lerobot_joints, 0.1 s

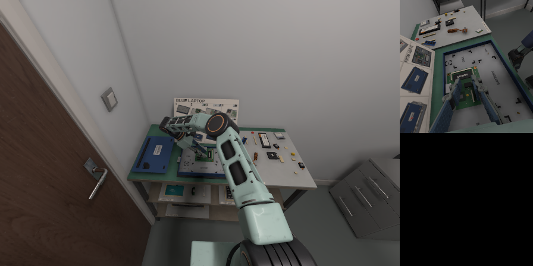R joints -8 82 51 61 -81 99 -27, 573 138 59, -1 -67 -74, -100 2 0, 30. Torso joints 411. Base. Head 2 43. Camera 3 138 753, 73 3 -68, 3 -100 0
{"j1.pos": -7.7, "j2.pos": 81.6, "j3.pos": 50.9, "j4.pos": 60.6, "j5.pos": -81.2, "j6.pos": 99.1, "j7.pos": -27.5, "grip.pos": 22, "t1.pos": 411.4, "forward.pos": 0.0, "left.pos": 0.0, "turn_left.pos": 0.0, "pan.pos": 2.0, "tilt.pos": 43.0}

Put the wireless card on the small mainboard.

{"j1.pos": -3.9, "j2.pos": 77.2, "j3.pos": 52.6, "j4.pos": 69.6, "j5.pos": -82.5, "j6.pos": 98.7, "j7.pos": -27.5, "grip.pos": 22, "t1.pos": 411.1, "forward.pos": -0.2, "left.pos": -0.1, "turn_left.pos": 0.0, "pan.pos": 2.1, "tilt.pos": 43.0}
